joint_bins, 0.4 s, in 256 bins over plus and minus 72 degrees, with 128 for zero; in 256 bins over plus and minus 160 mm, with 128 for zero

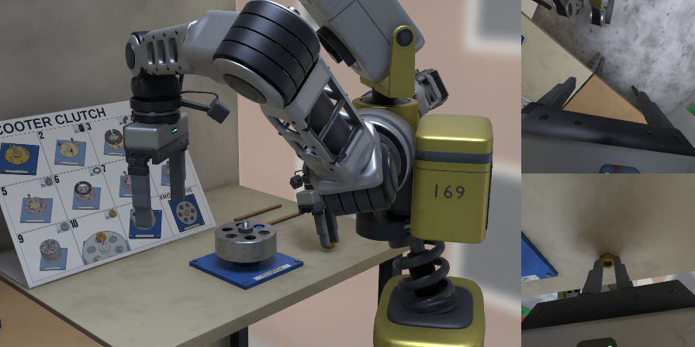R joints 88 102 -117 132 -97 76 57, 189 -362 25, -23 12 -97, -46 -89 0, 21. L joints -13 129 34 123 -50 82 -133, 319 248 297, 0 0 -100, 0 100 0, 110. Torso joints 432. Base. Camera -76 1138 618, 26 -92 -28, -96 -27 -1

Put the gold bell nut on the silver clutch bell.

130 118 134 113 137 131 122 0 128 128 128 128 128 128 128 255 128 128 128 128
